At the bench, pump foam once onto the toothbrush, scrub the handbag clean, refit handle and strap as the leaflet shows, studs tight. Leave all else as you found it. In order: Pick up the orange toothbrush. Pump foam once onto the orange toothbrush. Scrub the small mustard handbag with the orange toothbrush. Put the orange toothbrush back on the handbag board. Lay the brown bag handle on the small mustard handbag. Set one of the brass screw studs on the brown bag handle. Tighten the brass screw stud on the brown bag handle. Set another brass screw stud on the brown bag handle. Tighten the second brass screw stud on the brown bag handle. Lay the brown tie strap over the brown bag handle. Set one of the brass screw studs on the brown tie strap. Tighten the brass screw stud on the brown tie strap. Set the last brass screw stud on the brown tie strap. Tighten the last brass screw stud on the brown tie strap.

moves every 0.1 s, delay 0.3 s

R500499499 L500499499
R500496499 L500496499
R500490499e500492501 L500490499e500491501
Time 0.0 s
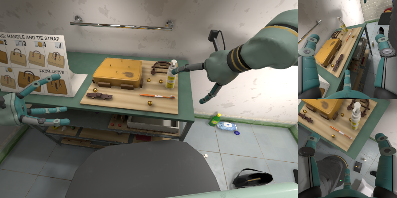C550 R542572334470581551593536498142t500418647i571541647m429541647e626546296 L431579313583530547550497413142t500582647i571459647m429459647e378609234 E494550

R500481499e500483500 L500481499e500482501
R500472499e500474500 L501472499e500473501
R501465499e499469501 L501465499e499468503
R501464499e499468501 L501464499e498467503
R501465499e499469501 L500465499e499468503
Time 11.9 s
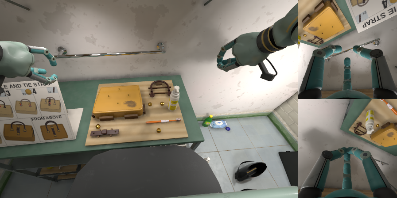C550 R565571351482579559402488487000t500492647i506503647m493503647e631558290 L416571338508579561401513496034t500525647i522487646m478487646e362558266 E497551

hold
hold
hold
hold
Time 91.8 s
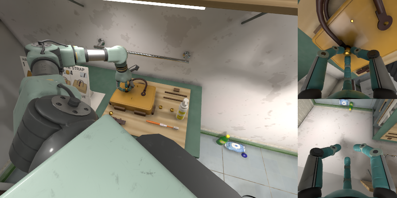C553 R629567267531579553424487564037t500473647i523513646m477513646e629556178 L464650386500600500591500458018t500518646i515491646m485492646e409568347 E542553

hold
hold
Lt500494498i492505496m506505497
hold
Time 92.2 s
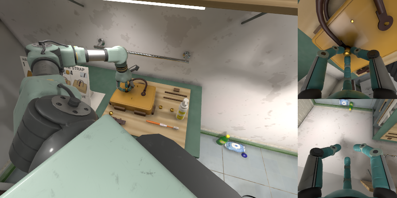C553 R629567267531579553424487564037t500473647i523513646m477513646e629556178 L464650386500600500591500458018t500517646i516492646m486492646e409568347 E542553

hold
L500499499500524500500
L500499499500549500500
L500499499500571500500
L500499499500578500500
L501499499500580500500
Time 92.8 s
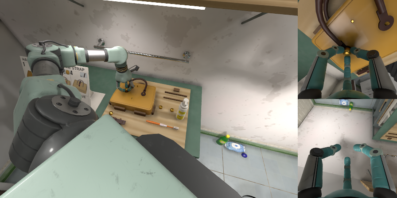C553 R629567267531579553424487564037t500473647i523513646m477513646e629556178 L464650386500600499586499450018t500517646i515491646m485492646e409568347 E542553

L501499499501581500500m508504496
L501499499501581500500
L501499498500581500500
L501498498500581500500
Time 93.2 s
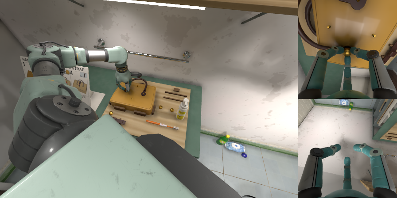C553 R629567267531579553424487564037t500473647i523513646m477513646e629556178 L464650386500600499521499402018t500517646i515491646m485492647e409569347 E542553

L501498498500581500500
L501499498500582500500
L501499498500581500500
L501499498500581500500
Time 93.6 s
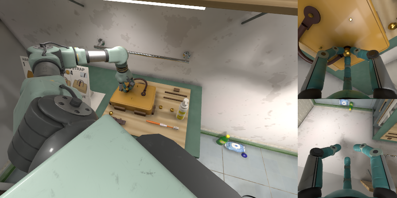C553 R629567267531579553424487564037t500473647i523513646m477513646e629556178 L464650386499600500447500415018t500517646i514491646m484492647e409570347 E542553

L501498498500581500500i495507497m509503496
L501499498500581500500
L501499497500582500500
L500499497500581500500
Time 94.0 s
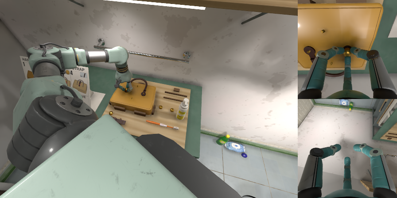C553 R629567267531579553424487564037t500473647i523513646m477513646e629556178 L464650386499600500400499498018t500517646i514491646m484492646e409570347 E542553

L500499497500581500500
L500499497500581500500
L500499497500581500500
L500499498500582500500t500493497i493504497
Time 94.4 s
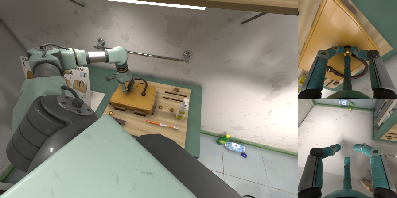C553 R629567267531579553424487564037t500473647i523513646m477513646e629556178 L464650386500600501435499576018t500518647i515492646m485492646e409571346 E542553

L500499498499582500500
L499499498499582500500
L499499498500577500500
L499499498500556500500
